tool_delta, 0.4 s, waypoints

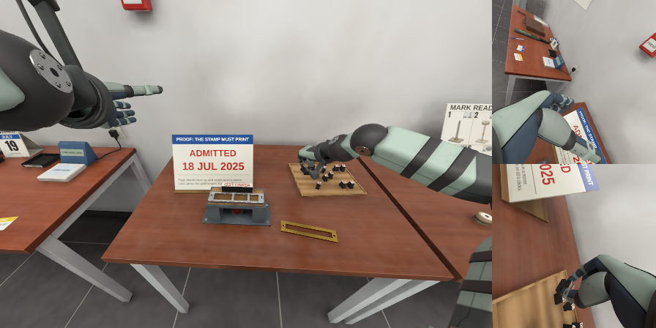R 219 383 476, 17 96 24, -49 -13 86, 3, tips 13 28 104, 13 52 105, 5 36 57, -8 34 51. L -200 95 320, 38 21 90, 87 -42 -26, 81, tips 13 10 103, 18 -89 104, 3 -89 105, -11 -90 102. Base. Camera 476, 0 61 79, 100 0 0

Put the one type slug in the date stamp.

R526499459470493446497t501512496i501490497m500500497r500500498 L500500501 B500500500
